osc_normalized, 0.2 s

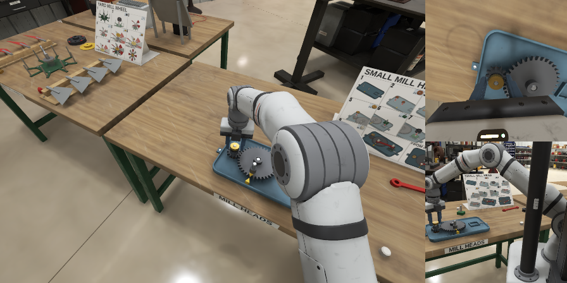R 243 644 69, 0 0 -100, 83 -55 0, 42. Base. Head 65 49. Camera -44 221 669, 28 60 -75, 91 -42 0

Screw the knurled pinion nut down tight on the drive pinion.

[0.000, 0.000, 0.000, 0.000, 0.000, 0.000, 0.50, 0.000, 0.000, 0.000, 0.000, 0.000]
